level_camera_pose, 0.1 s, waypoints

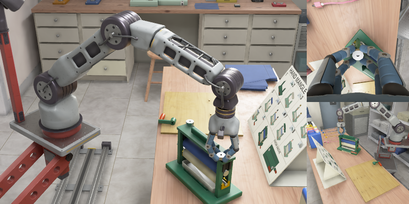R 209 748 1030, 0 100 0, -97 0 26, 9, tips 18 -13 147, 18 12 146, -18 12 146, -18 -12 146. Base. Camera 947, -1 47 88, 100 1 0
R552687507500600500403500526009t500500500i500500500m500500500r500500500 B500500500

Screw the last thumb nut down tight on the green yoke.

R552687508500600500403500526020t500495500i500506501m500506501r500494501
